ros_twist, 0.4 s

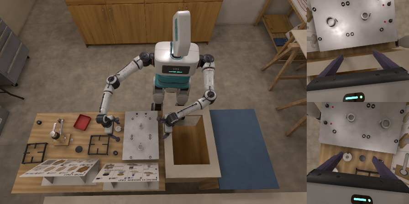R 558 -432 927, -2 22 -97, 100 8 0, 120. L 529 -72 927, 2 -23 -97, -100 -9 0, 120. Base. Camera 985 -96 2258, -47 -5 -88, -7 100 -2

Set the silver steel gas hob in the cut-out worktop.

right_twist: {linear: {x: 0.000, y: 0.017, z: -0.073}, angular: {x: 0.00, y: 0.00, z: 0.00}}
right_gripper: {position: 0.120}
left_twist: {linear: {x: 0.003, y: -0.017, z: -0.073}, angular: {x: 0.00, y: 0.00, z: 0.00}}
left_gripper: {position: 0.120}
cmd_vel: {linear: {x: 0.000, y: 0.000}, angular: {z: 0.000}}
